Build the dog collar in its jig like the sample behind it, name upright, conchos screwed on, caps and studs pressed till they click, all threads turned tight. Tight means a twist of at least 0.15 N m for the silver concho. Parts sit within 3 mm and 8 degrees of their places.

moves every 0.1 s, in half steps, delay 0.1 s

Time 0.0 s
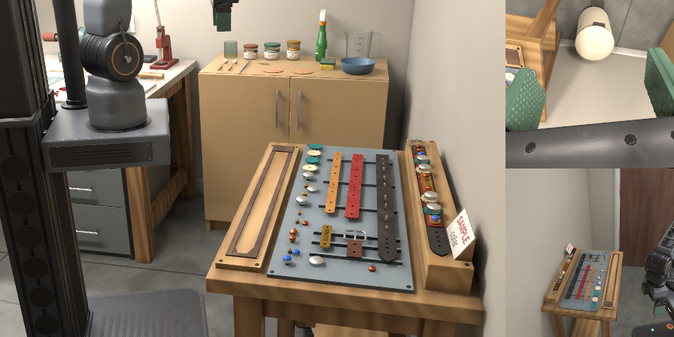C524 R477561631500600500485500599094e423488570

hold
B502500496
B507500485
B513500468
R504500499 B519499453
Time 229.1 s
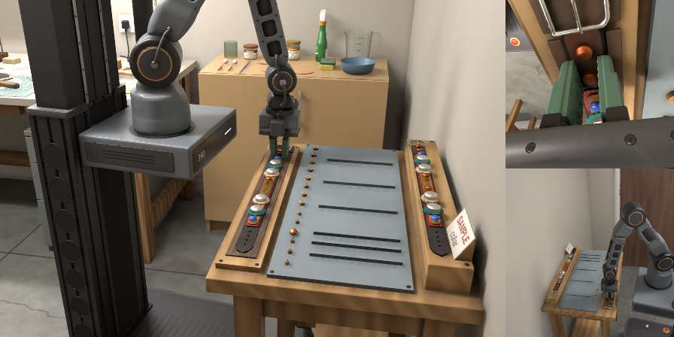C524 R515628556500600500598500480017e485499555

R502482500
R500484500
hold
hold
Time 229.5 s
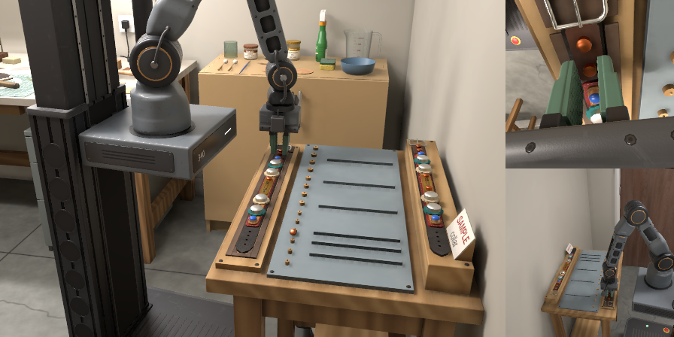C524 R515626556500600500598500480017e482498554

hold
R500500500500500500483
hold
hold
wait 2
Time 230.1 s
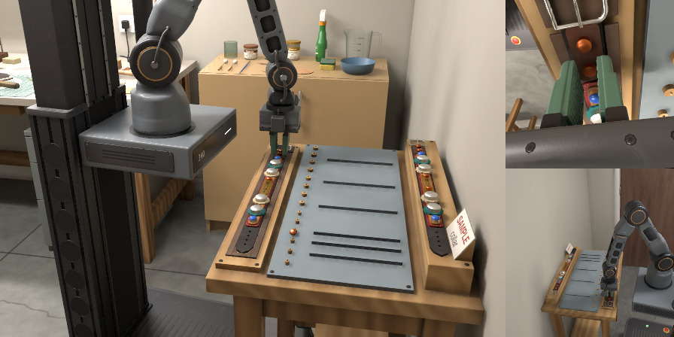C524 R515626556500600500598500480012e482498554

hold
R500502500
R500506500
R500510500
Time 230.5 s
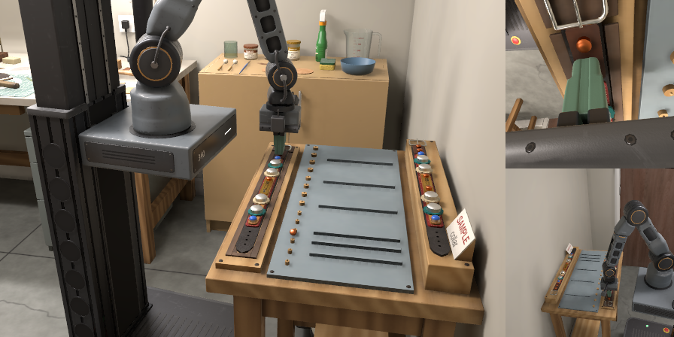C524 R515626556500600500598500480000e483498554

R500512498
R500514498
R500520498
hold
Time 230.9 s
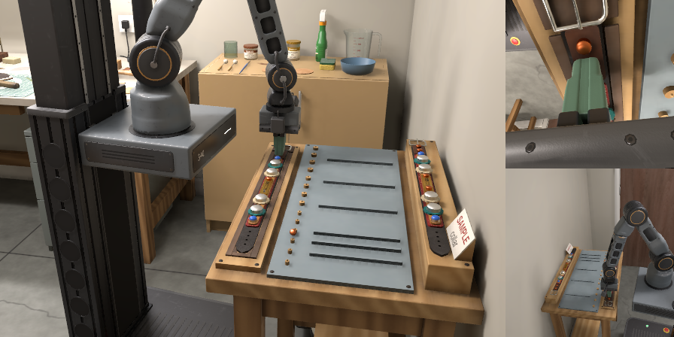C524 R515626556500600500598500480000e483498554

R500522498
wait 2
R500498500
R499476496500500500521
R501468478500502500500
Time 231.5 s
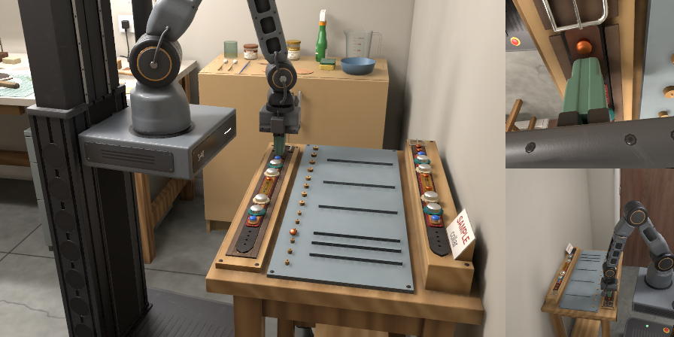C524 R515626556500600500598500479000e483498554

R499476456500506500500
R504486433500508500500
R504490418500508500500
R502490411502510500500
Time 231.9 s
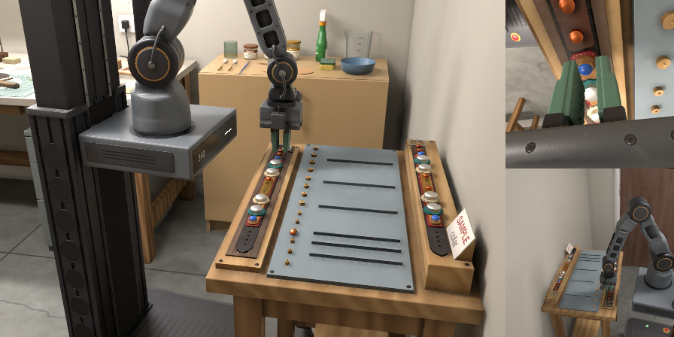C524 R515621547500600501597500476019e478495550

R503492404506512497500
R503494400512510496500
R503496398515510494500
R503496400519510493500
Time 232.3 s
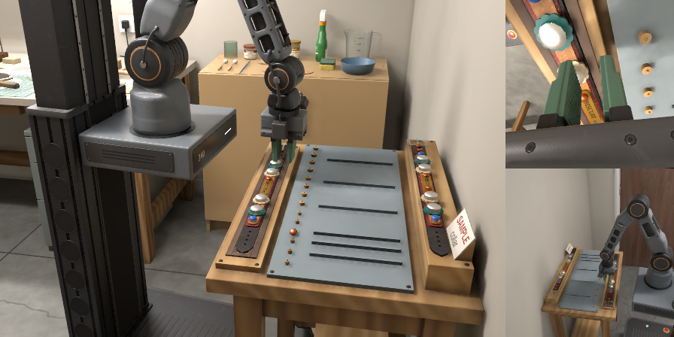C524 R516619527502600506595500469021e476495539

R503496402521510493500
R503498400525512490500
R501500401526512488500
R501500401526512486500
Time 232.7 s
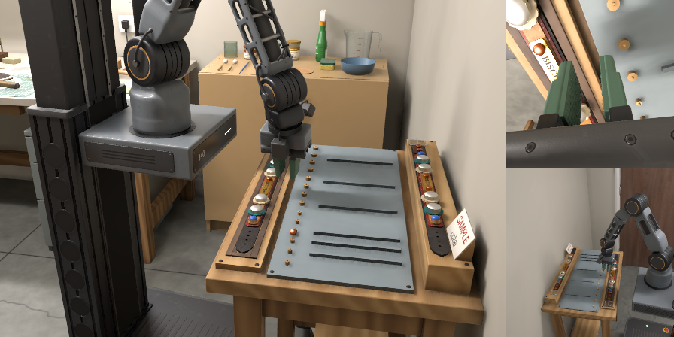C524 R516618505509597522592500461021e476499525

R503502400526510486500
R501506405526510486500
R500510411526510486500
R500512421524510486500
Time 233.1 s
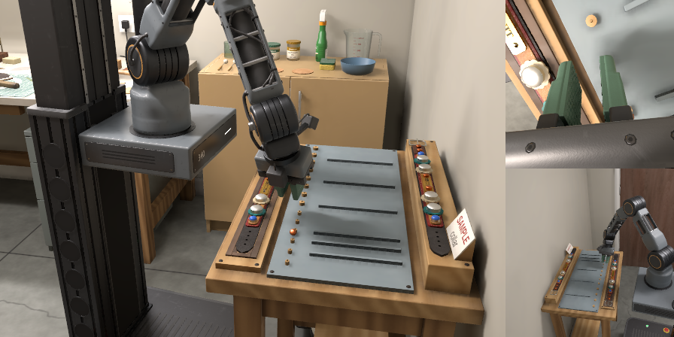C524 R517619484521589540589500454021e475509507

R502514431522508486500
R502516447520506487500
R500516464517504489500
R499512480
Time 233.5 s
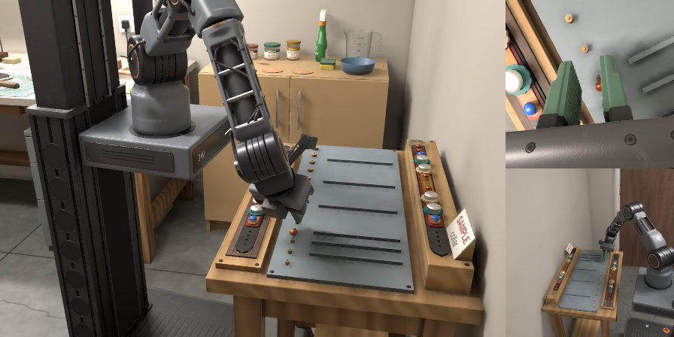C524 R517622468533578554586500449021e474522494

hold
hold
hold
R503510506502500500500
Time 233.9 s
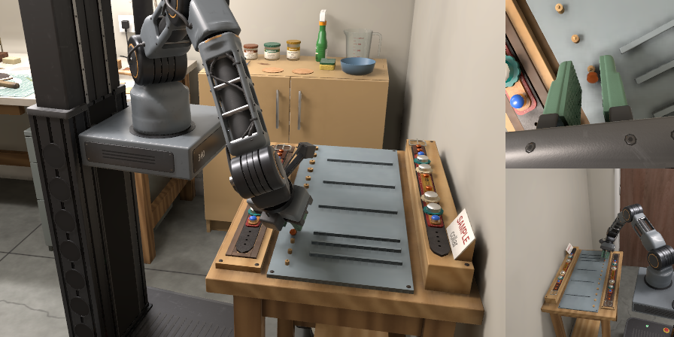C524 R517623466535575556585500448021e473525491

R505520509
R505520507502500500500
R503514506
R501508504
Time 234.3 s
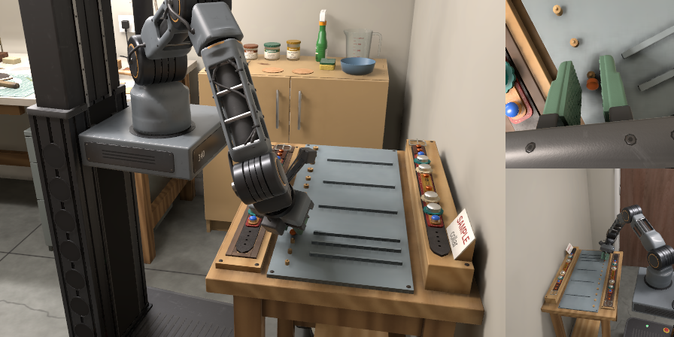C524 R517626467535574557585500448021e474527490

R500506502
hold
hold
R500500500500498500479
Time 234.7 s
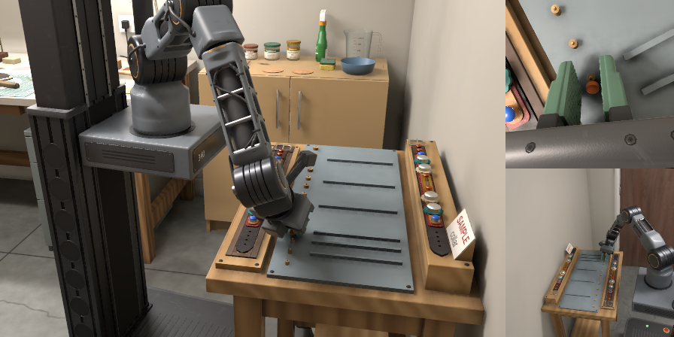C524 R518628468535574557585500448021e475528490

hold
hold
hold
hold
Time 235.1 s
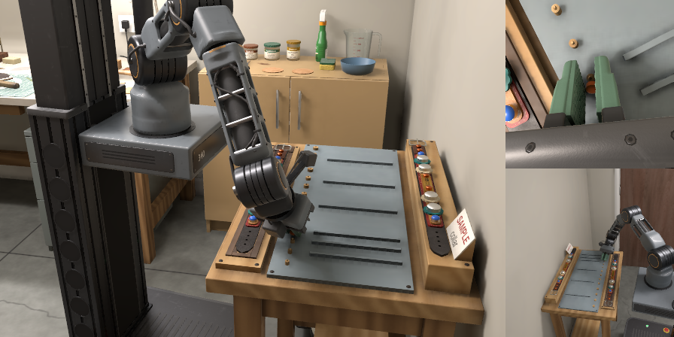C524 R518628468534574558586500449013e475528490

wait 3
R500486498
R498474498
R498470510494500503500
R498472525485500508500
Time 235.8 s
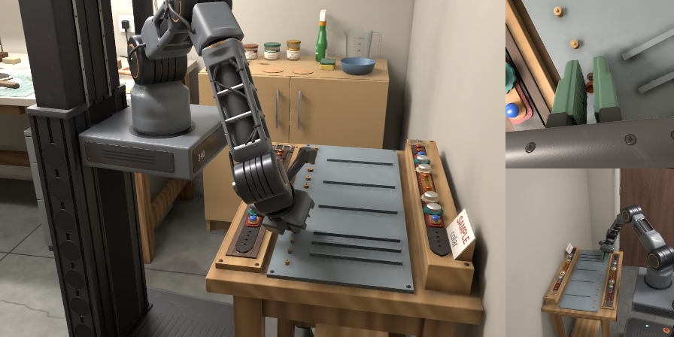C524 R517625467534574558586500449010e474527491

R493474544478498514500
R488478556474496516500
R485484563472496516500
R482490568472496516500
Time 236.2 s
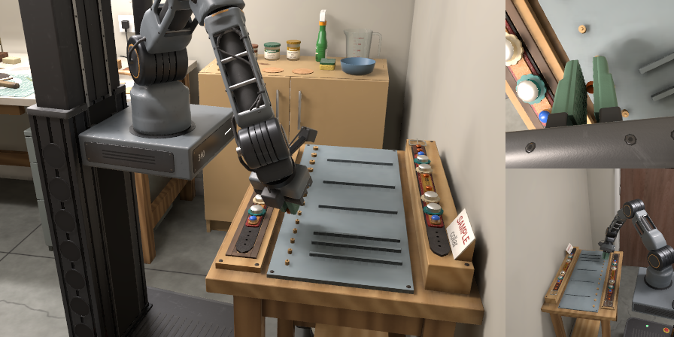C524 R516619476527585546586500449010e474514501

R480496568472496516500
R478500568472496516500
R478506566472496516500
R477512562470496517500
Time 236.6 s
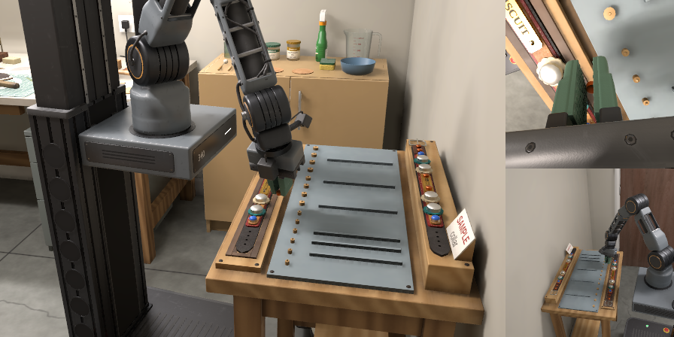C524 R512618491515595527588500452010e473502516

R480516554472496516500
R481518545474496514500
R485518533481498509500
R489516522487500506500
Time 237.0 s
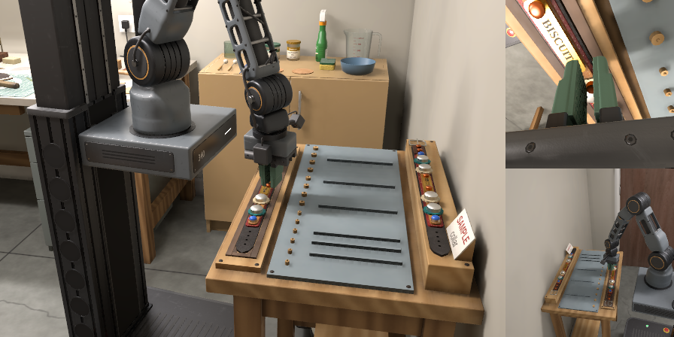C524 R508621502504600508589500454010e474498526

R494510511
hold
hold
hold
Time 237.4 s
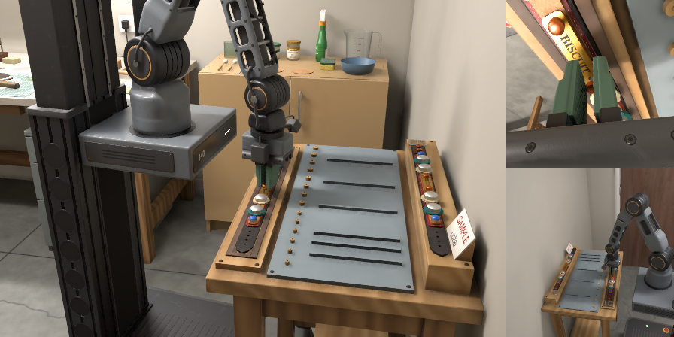C524 R505624506501600500589499455010e475498528

R500502500
R498506500500500502500
R500510500
R500512500
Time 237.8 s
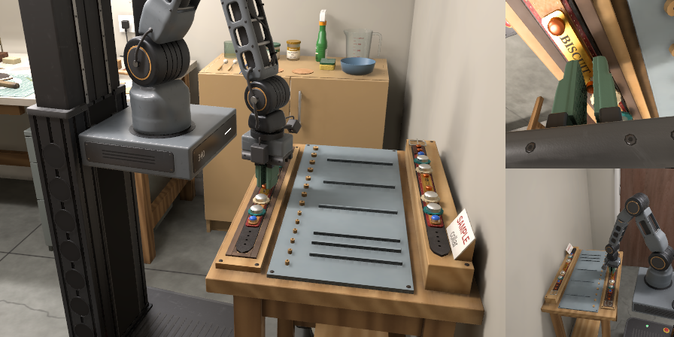C524 R505624506500600500589500455010e476498528

R500510500
R500506500
hold
hold
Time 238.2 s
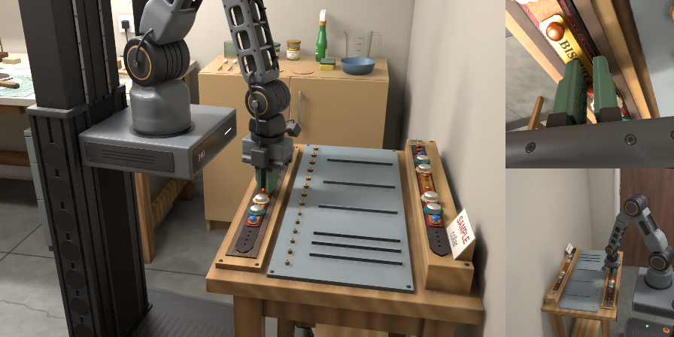C524 R505626506500600500589500455010e477499527

R500504500500500500510
R500504500500500500507
hold
hold
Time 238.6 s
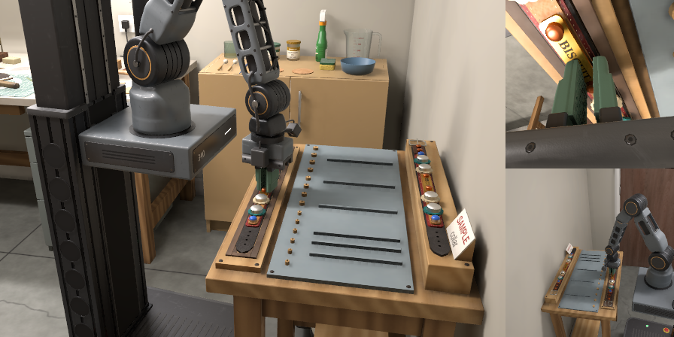C524 R505626506500600500589500455010e477499527

hold
hold
R500498500
R500490500
R500482498
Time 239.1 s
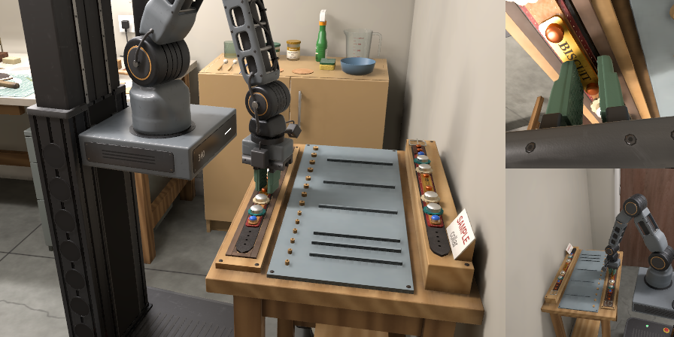C524 R505627506500600500589500455017e478500527

R497486494
R497494490
R497500492
hold
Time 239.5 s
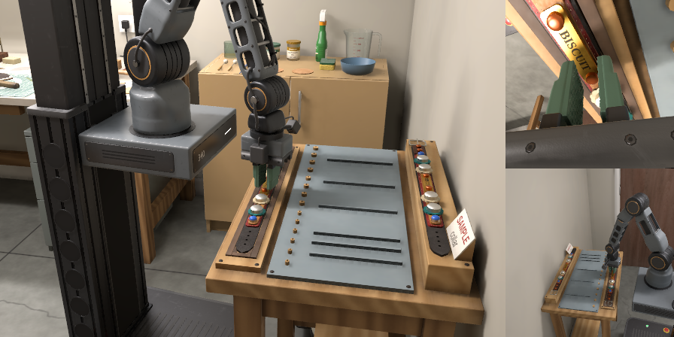C524 R505624505500600500589500455017e475498527

hold
R500500500500500500483
hold
hold
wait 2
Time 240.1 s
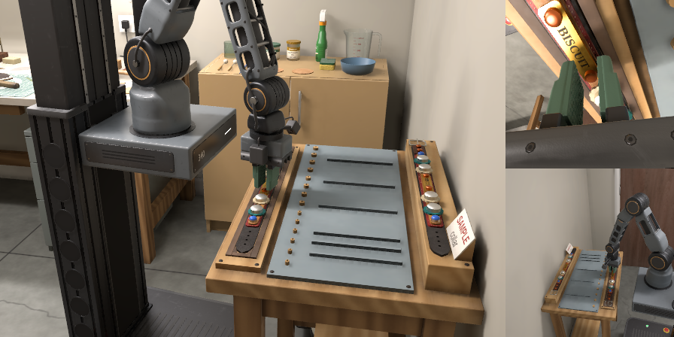C524 R505624504500600500589500455013e475498527

hold
hold
R500504500
R500508500
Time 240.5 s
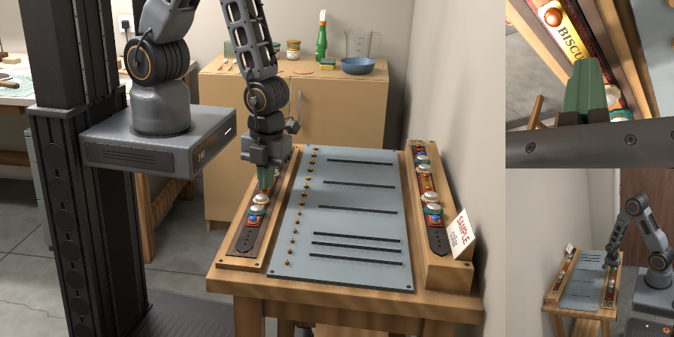C524 R505624504500600500589500455000e475498527

R500510500
R500512500
R498516500
R500518500
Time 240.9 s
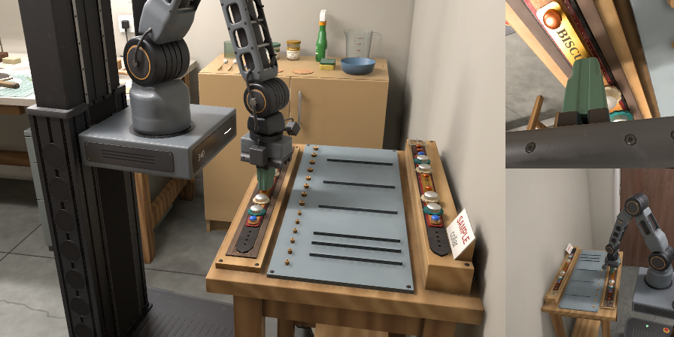C524 R505625504500600500589500455000e476499527

R500518500
hold
hold
R498508500
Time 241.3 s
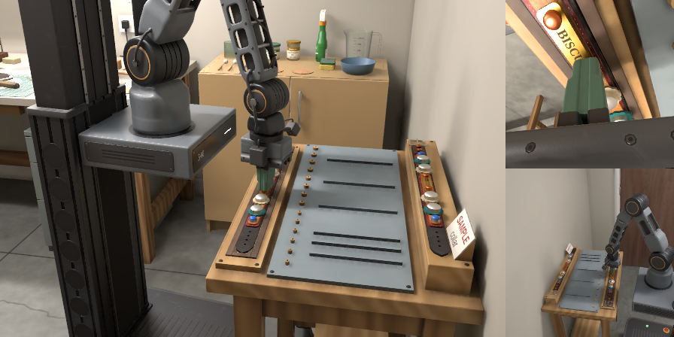C524 R505625504500600499589500455000e476499527

R498492500502500500540
R500456500500500500540
R502416500500500500540
R504398499500500500540
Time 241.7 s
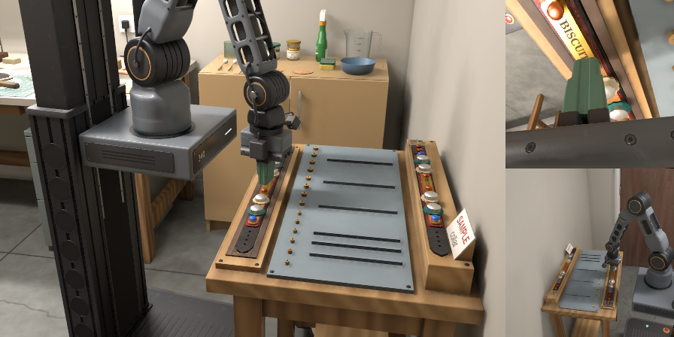C524 R505619504500600499589500455000e473497529

R510404498500500500540
R522434497500500500540
R530466495500500500540
R523488494502500500540
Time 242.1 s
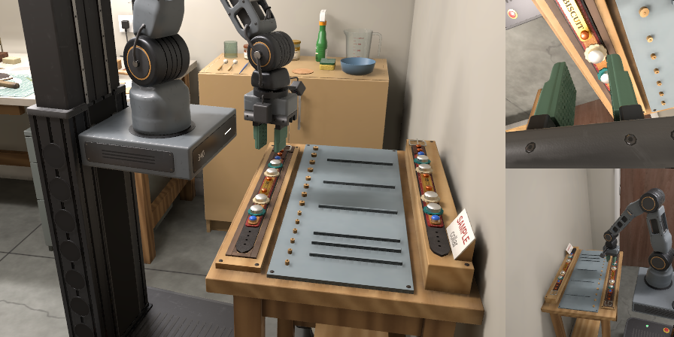C524 R508601504500600499589500455036e461490539

R508498497502500500540
R500500500500500500540
R500500500500500500535
hold
